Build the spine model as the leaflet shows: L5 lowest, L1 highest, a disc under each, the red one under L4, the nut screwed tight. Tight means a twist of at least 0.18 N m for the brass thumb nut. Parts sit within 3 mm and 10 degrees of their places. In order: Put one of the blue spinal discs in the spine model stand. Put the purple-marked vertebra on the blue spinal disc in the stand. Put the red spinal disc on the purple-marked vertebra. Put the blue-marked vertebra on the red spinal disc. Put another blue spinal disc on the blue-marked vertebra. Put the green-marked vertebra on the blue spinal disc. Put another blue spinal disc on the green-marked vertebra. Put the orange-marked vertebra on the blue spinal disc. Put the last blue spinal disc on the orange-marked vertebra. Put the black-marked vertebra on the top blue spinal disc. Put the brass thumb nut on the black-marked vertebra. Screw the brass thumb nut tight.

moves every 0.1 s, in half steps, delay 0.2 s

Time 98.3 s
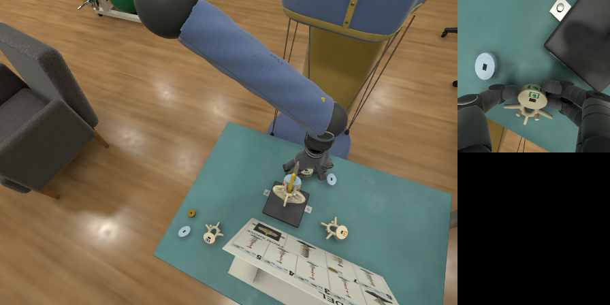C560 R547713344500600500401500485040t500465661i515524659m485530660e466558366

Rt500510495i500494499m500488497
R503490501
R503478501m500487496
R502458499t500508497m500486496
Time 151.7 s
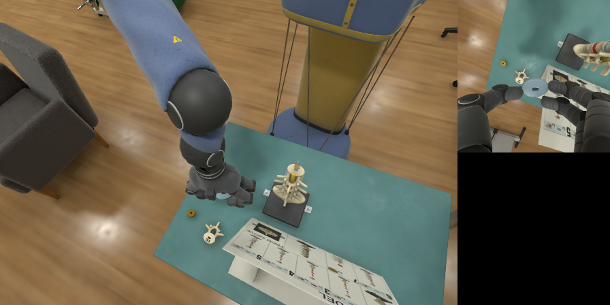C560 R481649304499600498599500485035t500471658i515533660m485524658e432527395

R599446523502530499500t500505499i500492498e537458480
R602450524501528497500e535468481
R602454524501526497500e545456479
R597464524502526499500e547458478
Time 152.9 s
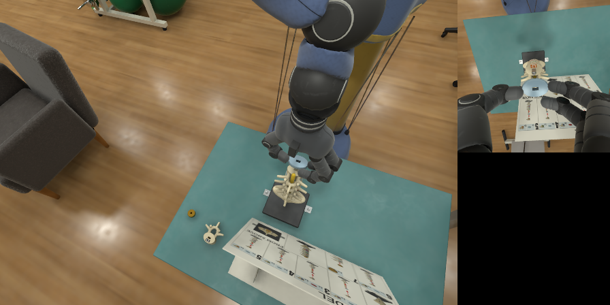C560 R525631315500600499583499444035t500471659i515533660m485524658e450509386

hold
R502500499
hold
hold
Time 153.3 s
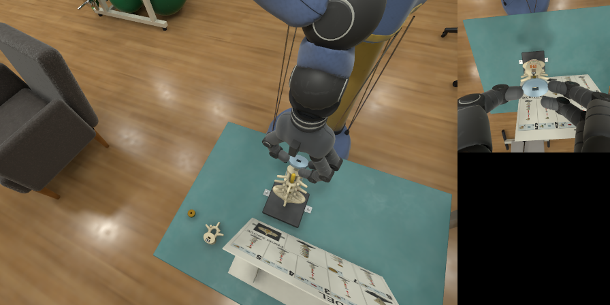C560 R525631315500600499583499444035t500471659i515533660m485524658e450509386

hold
R506504508501500502500
R508512514503502503500
R510516518503502503500
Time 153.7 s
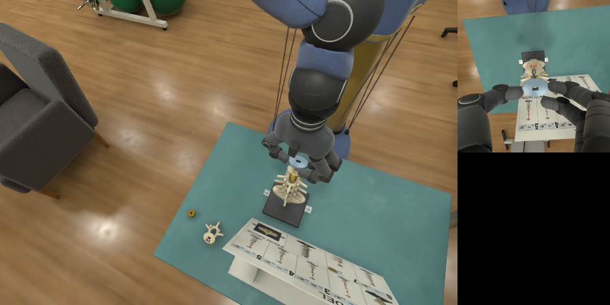C560 R525631315500600499583499444035t500471659i515533660m485524658e450509386

R511518517
R509518511501500502500
R504514505
R503510501
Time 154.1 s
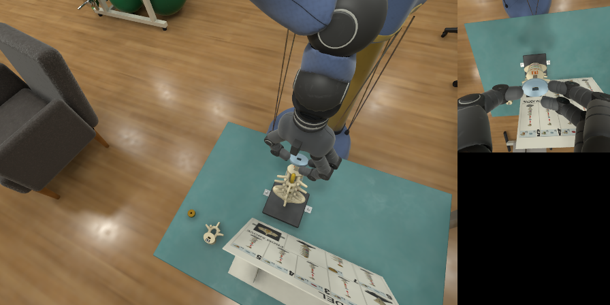C560 R526635318498600501582502444035t500471659i515533660m485524658e451511385

R503508501
R504504500
hold
hold
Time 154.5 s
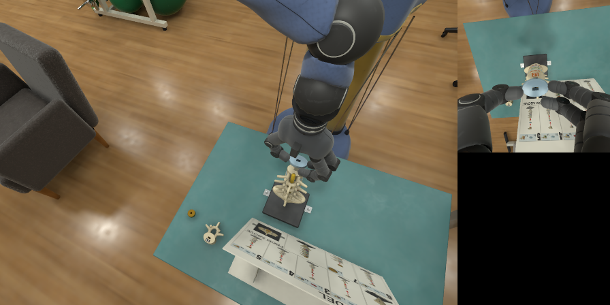C560 R526638318498600501582502444035t500471659i515533660m485524658e451513384

R503498501
hold
R503502501
R503506501
R503510501
R503512501
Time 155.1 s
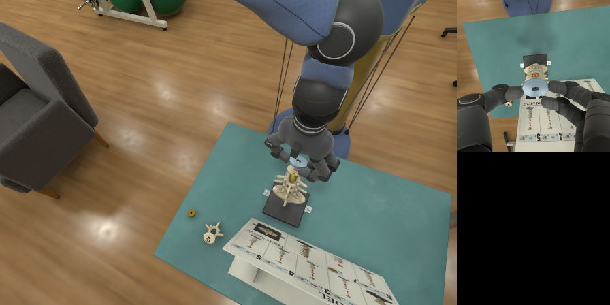C560 R526638318498600501583502444035t500471659i515533660m485524658e451513384

R503510501
R503508501
hold
hold
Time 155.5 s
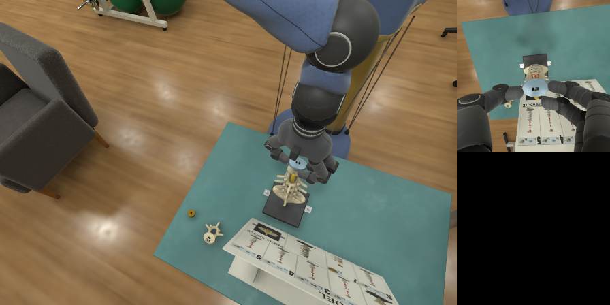C560 R526641318498600501583502444035t500471659i515533660m485524658e451515383

hold
R503504501t500505498i500491497m500499500
R503510501
R503516501e498512496
R503516501e500512496
